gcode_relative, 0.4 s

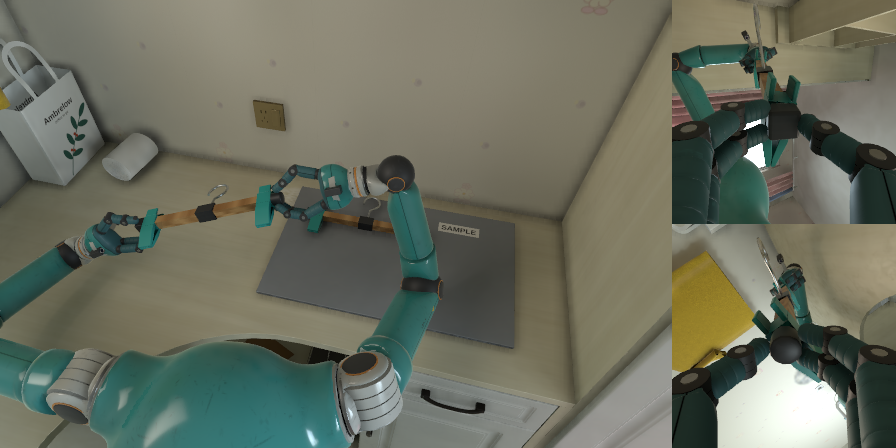R 447 -54 314, -2 96 -29, -49 -27 -83, 21, tips 0 -20 145, 12 19 146, -12 17 147. L 440 271 213, 1 -88 48, 2 48 88, 21, tips 0 19 145, 12 -19 146, -12 -19 146. Base. Camera -222 -209 987, 67 5 -74, 6 -100 -1

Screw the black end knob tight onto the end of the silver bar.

T1 G91 G1 X0.4 Y0.7 Z-0.3 A-4.8 B34.7 C-13.0 S8.5
T1 M100 (thumb) 0.0 8.1 -2.7
T1 M100 (index) 0.0 -5.5 -1.7
T1 M100 (middle) 0.0 -6.0 -2.5
T2 G91 G1 X0.0 Y0.0 Z0.0 A0.0 B0.0 C0.0 S5.3
